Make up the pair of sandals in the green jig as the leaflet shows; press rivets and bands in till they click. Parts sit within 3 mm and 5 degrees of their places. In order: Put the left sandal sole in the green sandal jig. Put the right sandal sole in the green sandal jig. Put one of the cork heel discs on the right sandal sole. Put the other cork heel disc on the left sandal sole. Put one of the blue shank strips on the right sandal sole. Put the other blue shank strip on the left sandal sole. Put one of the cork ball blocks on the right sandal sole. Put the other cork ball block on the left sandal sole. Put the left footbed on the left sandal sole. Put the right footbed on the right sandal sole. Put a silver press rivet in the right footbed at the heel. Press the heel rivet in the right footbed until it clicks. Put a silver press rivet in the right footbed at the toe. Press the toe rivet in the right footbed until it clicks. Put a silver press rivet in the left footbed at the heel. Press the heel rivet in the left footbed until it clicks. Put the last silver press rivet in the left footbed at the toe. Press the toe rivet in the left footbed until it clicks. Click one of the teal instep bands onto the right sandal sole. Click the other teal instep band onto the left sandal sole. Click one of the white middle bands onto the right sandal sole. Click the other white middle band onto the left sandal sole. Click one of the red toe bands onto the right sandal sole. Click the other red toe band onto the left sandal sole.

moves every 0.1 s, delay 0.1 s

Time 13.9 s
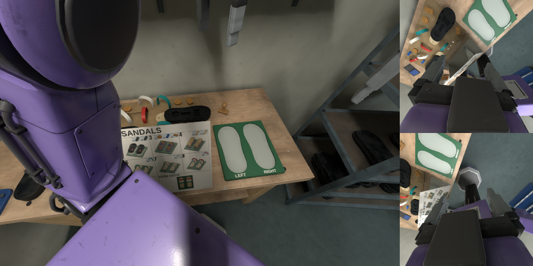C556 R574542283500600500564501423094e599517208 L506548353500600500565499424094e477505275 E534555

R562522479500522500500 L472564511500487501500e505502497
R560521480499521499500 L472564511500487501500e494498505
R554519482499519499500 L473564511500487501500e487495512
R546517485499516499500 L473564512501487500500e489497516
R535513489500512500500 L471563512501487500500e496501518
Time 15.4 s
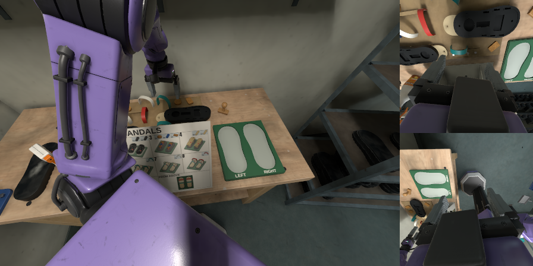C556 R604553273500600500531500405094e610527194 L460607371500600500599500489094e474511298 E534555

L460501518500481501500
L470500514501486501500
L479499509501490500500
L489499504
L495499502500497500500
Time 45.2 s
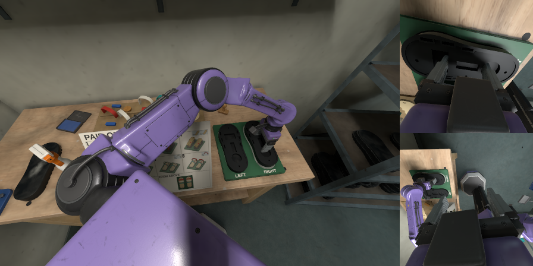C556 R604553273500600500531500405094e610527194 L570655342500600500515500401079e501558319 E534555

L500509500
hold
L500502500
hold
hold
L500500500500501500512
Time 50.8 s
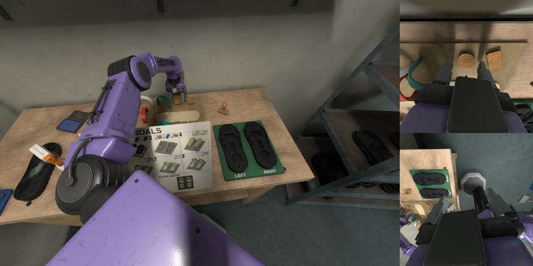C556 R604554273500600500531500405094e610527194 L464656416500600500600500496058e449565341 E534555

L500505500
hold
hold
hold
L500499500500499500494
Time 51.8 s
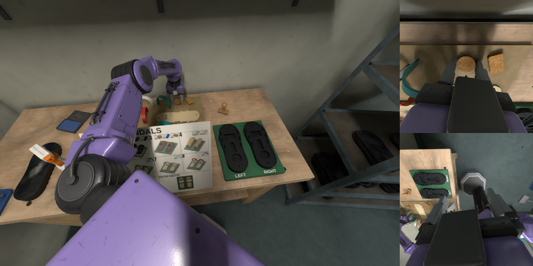C556 R604554273500600500531500405094e610527194 L464659416500600500600500496043e450567342 E534555

L500500500500500500494
hold
L500500499500500500494
hold
hold
hold
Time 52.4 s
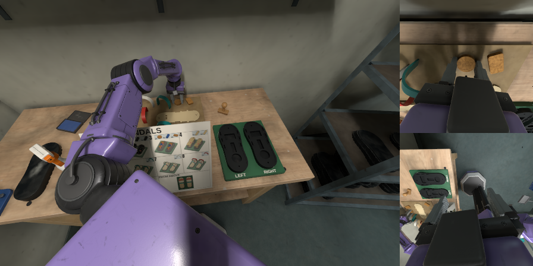C556 R604554273500600500531500405094e610527194 L464659416500600501600500497043e449566342 E534555

L500490500
L503480498
L513471490500501500500
L526471478499503500500
L539478467499504500500e502459489
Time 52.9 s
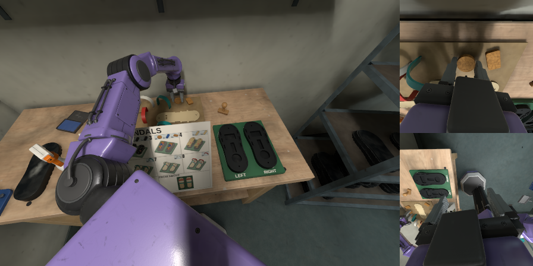C556 R604554273500600500531500405094e610527194 L465654415501600501600500496043e449562341 E534555

L547487460499505500500
L552494456500505500500
L553497456500505500500
L552498455500505500500
L552498455499504500500
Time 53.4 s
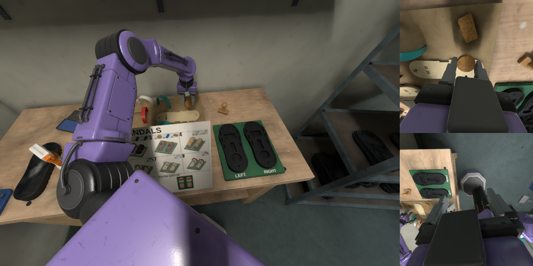C556 R604553273500600500531500405094e610527194 L486648398500600501599500489043e455544336 E534555

L553498455499505500500
L553498456499505500500e527486488
L553498456500505500500e526487487
L553498456500505499500e528489486
L553497455500504499500e531490485
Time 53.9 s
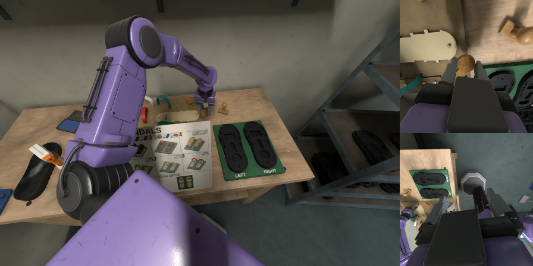C556 R604553273500600500531500405094e610527194 L508647380500600500598500483043e467538331 E534555

L553498455499505500500
L552498455499505500500
L552498456500505500500
L553498456500505499500
L553498456500505499500
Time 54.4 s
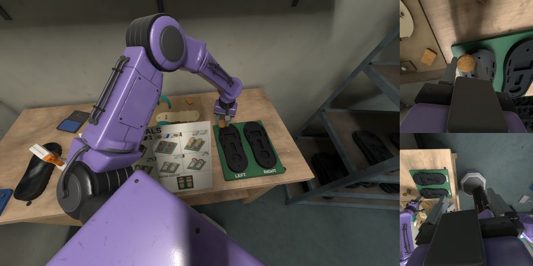C556 R604554273500600500531500405094e610527194 L530647362500600500597500476043e481535323 E534555

L553498455500505500500
L553498455500505500500
L553498455500505500500e530509480
L552498456500504500500
L551498457500504499500
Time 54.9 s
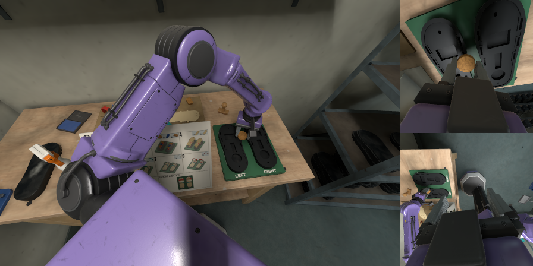C556 R604553273500600500531500405094e609527194 L552646343500600500595500469043e495538314 E534555

L549499459499504499500e526516483
L543502463499504499500e520520492
L535507471500504500500e515524499
L522512482
L511514491
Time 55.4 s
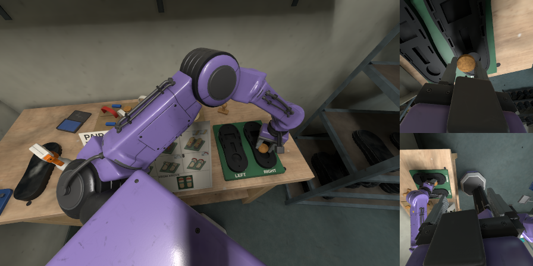C556 R604553273500600500531500405094e609527194 L571647328500600500593500464043e504546311 E534555

L503511497500500499500
hold
hold
hold
hold
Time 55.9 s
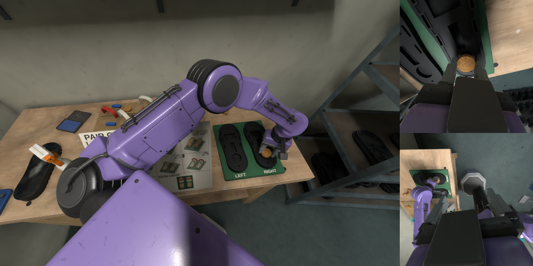C556 R604553273500600500531500405094e610527194 L573650327501600500593500463043e505548310 E534555

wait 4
L501503501
L501507501e500509506
L501510501e501512507
L500509500e500511508
L499508500
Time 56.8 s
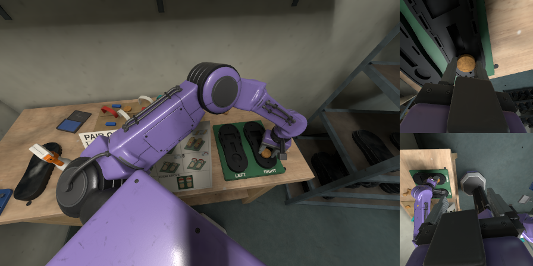C556 R604553273500600500531500405094e610527194 L573652327500600500593500463043e505550312 E534555

L499507500
L500505500500500500500
hold
hold
L500500500
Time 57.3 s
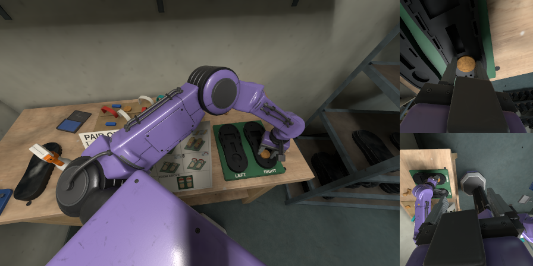C556 R604553273500600500531500405094e610527194 L573654327500600500593500463043e505552313 E534555

hold
hold
L500500500500500500510
L500500500500500500509
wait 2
L499494500
L499485500
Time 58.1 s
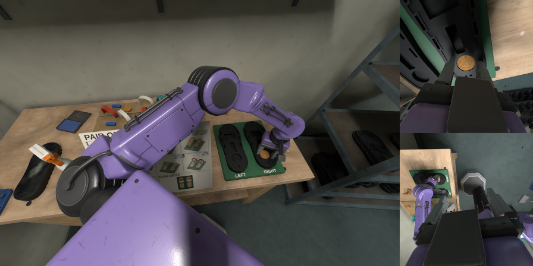C556 R604553273500600500531500405094e610527194 L573654327500600500593500463052e505552313 E534555

L491476507500499500500
L478473517500497500500
L463478528500495501506
L452485535499494501500
L446492539499493500500e462480523
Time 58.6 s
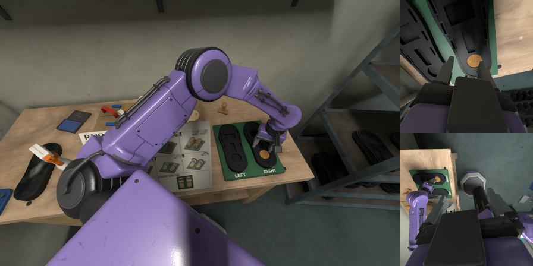C556 R604553273499600500531500405094e610527194 L563645334500600500594500467058e497542316 E534555

L444495541500493500500e460483523
L444497541500493500500
L444496542500493501500
L445496541500493501500
L444496541500494501500
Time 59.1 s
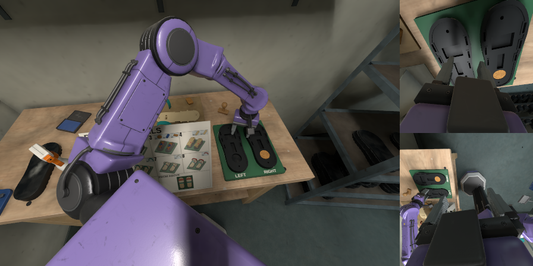C556 R604553273499600500531500405094e610527194 L540643351500600500597500477058e480536324 E534555

L444497541500494500500e460495515
L444497542500493500500e459498514
L443497541500493500500e459499513
L443496539500493501500e461500510
L442496537500493501500
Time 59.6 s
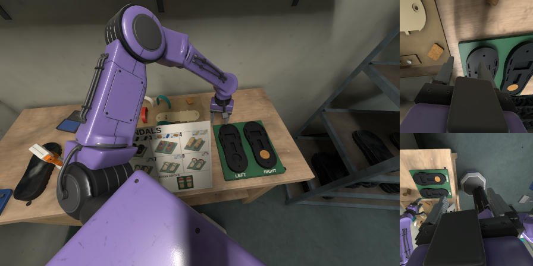C556 R604553273499600500531500405094e610527194 L519642366501600500599499485058e466534329 E534555

L441496535500493501500
L439497533500493500500
L438496531500493500500
L436496528500493500500e459503501
L435496526500493501500e459504499
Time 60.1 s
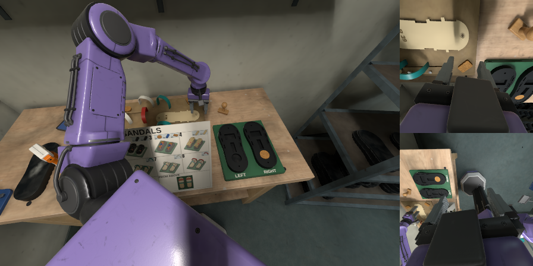C556 R604553273499600500531500405094e610527194 L491640382501600500600499496058e447535331 E534555

L435496523500493501500
L434497521500493501500
L434496518500493500500
L433497516500493500500e462505492
L432496514501493500500e462506490
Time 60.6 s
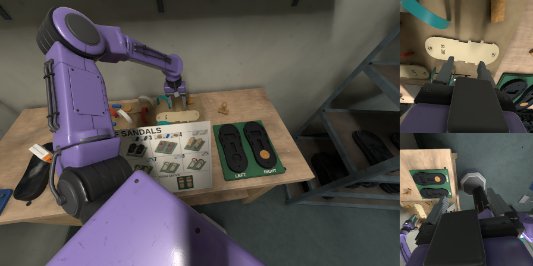C556 R604553273499600500531500405094e610527194 L463639390501600500600499507058e430537329 E534555

L431497512500493501500e464507489
L431497511500493501500e467508489
L432496510500493501500e469509489
L432496509500494501500e471510489
L432496509500494501500e474512491
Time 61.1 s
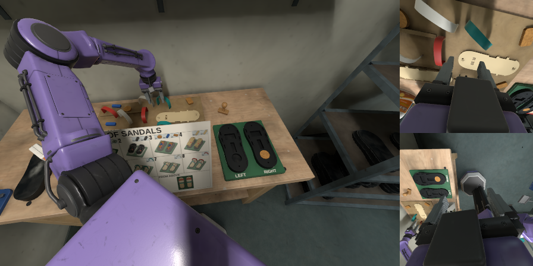C556 R604553273499600500531500405094e610527194 L438637394501600500599499516058e418539325 E534555

L431497509500493501500e477513492
L431497510500493500500e480515494
L432497510500493500500e482517495
L433496510500493500500e484520497
L440499509500494501500e488521500
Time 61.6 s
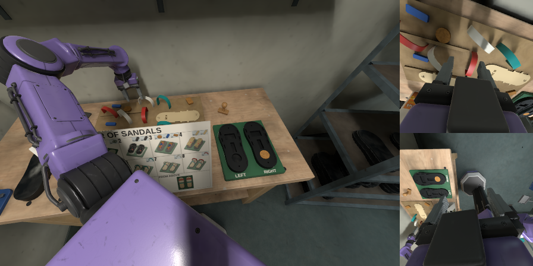C556 R604553273499600500531500405094e610527194 L409636398501600500597499525058e408545322 E534555

L448503507500495501500
L463509505500496501500
L479513503
L491513501
L498508501
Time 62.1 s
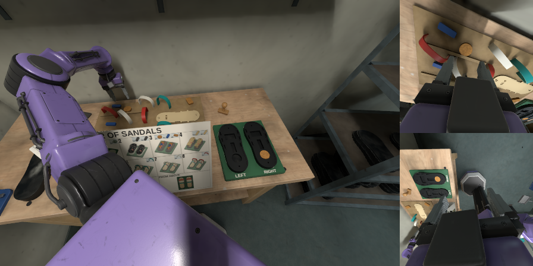C556 R604553273500600500531500405094e610527194 L391639400501600499595500531058e405555323 E534555

hold
hold
hold
hold
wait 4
L500508500
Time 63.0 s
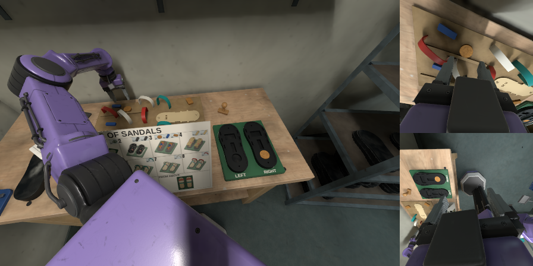C556 R604554273500600500531500405094e610527194 L391640400500600500595500531058e405555323 E534555

L500518500
L500531500
L500538500501501500500
L499537500
L499532500
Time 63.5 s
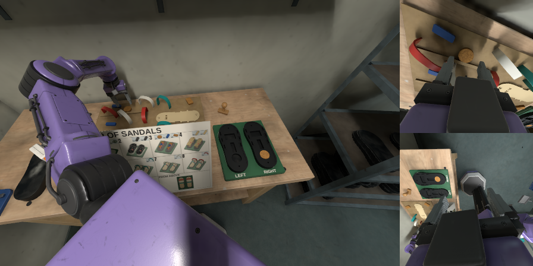C556 R604554273500600500531500405094e610527194 L391652400500600500595500530058e406561325 E534555

L500524500
L500518500
L501511500
hold
hold
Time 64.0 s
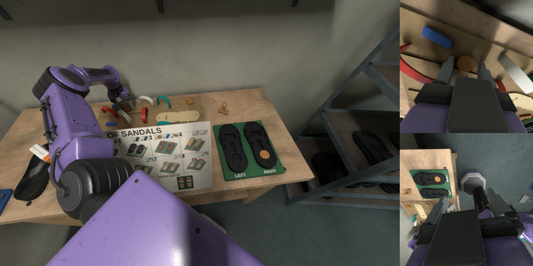C556 R604554273500600500531500405094e610527194 L391659400500600500595500530058e408565327 E534555

hold
L500499500500500500494
hold
L500500500500500500494
hold
